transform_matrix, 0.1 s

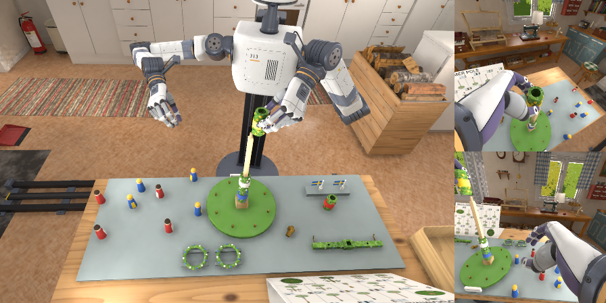R 540 -266 314, 29 60 -74, 94 -3 35, 36, tips 15 21 125, 23 72 126, 6 73 126, -10 40 66, -21 39 60. L 646 23 451, 6 -63 -78, -99 -12 1, 27, tips 15 -23 124, 24 -65 126, 6 -64 125, -10 -43 56, -22 -42 51. Base. Camera 1194 5 891, -68 -9 -72, -18 98 4
right matrix: -0.186 0.938 0.294 0.540 0.800 -0.029 0.599 -0.266 0.570 0.347 -0.745 0.314; gripper: 0.036; thumb: 0.015 0.021 0.125; index: 0.023 0.072 0.126; middle: 0.006 0.073 0.126; ring: -0.010 0.040 0.066; little: -0.021 0.039 0.060
left matrix: 0.099 -0.993 0.065 0.646 -0.770 -0.117 -0.627 0.023 0.631 0.012 -0.776 0.451; gripper: 0.027; thumb: 0.015 -0.023 0.124; index: 0.024 -0.065 0.126; middle: 0.006 -0.064 0.125; ring: -0.010 -0.043 0.056; little: -0.022 -0.042 0.051
base: 0.000 0.000 0.000

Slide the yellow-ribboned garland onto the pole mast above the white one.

right matrix: -0.186 0.937 0.294 0.540 0.800 -0.029 0.599 -0.266 0.570 0.347 -0.744 0.314; middle: 0.007 0.073 0.125; ring: -0.010 0.040 0.065
left matrix: 0.098 -0.993 0.070 0.650 -0.767 -0.120 -0.630 0.006 0.634 0.008 -0.774 0.454; gripper: 0.012; thumb: 0.017 -0.037 0.121; index: 0.023 -0.056 0.123; middle: 0.006 -0.060 0.124; little: -0.021 -0.042 0.051
